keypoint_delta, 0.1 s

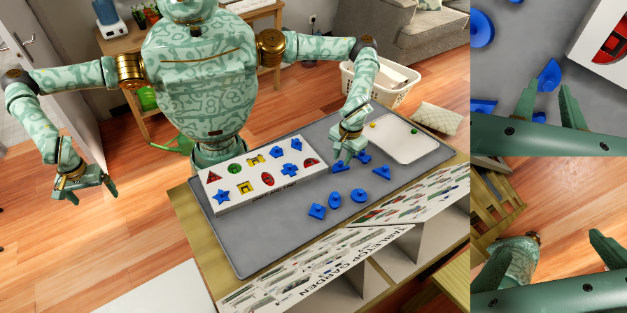R -495 668 489, 0 100 0, -98 0 -18, 110. L 302 731 639, 0 100 0, -61 0 80, 30. Base. Camera 789, -7 73 68, 100 9 0

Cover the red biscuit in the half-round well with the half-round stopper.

R500500500 L499517500502499500502499500 B500500500
